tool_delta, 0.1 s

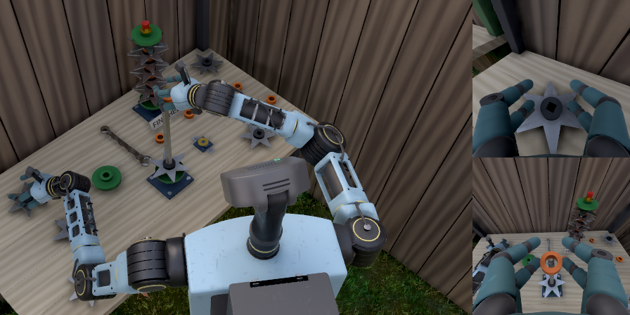R -129 1011 997, -62 51 60, 70 0 71, 30, tips 19 -23 131, 19 23 131, -19 23 131, -19 -24 131. L -573 1374 909, -84 50 21, 25 0 97, 53, tips 19 35 131, 19 -34 131, -19 -35 131, -19 35 131. Base. Camera 1429, 4 79 61, 100 -5 0

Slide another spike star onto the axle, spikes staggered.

R495499520500501500501t500499500i500500500m500498499r500503499 L488501509500500500487t500491500i500509500m500509500r500491500 B500500500
